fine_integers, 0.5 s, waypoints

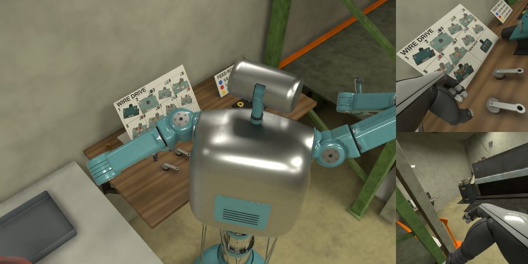R 394 -464 422, 80 -30 -52, -38 -93 -4, 96, tips 15 -12 123, 21 106 124, 4 106 125. L 203 431 93, 4 -7 -100, -84 -54 1, 28, tips 15 -25 124, 24 -68 126, 6 -68 125. Base. Camera -844 -10 1461, 66 15 -73, 22 -98 0
39362,-46412,42239,25575,-5303,14483,9600,1502,-1200,12308,2122,10563,12425,404,10632,12533,20287,43114,9268,27182,-14819,1062,2770,1520,-2538,12442,2364,-6801,12576,617,-6815,12519,0,0,0

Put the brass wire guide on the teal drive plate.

39348,-46439,42237,25573,-5312,14469,9600,1500,-1198,12309,2123,10560,12426,403,10630,12534,15764,53248,7748,26639,-15735,1172,2748,1534,-2523,12442,2285,-6793,12513,699,-6882,12494,-1,5,-2
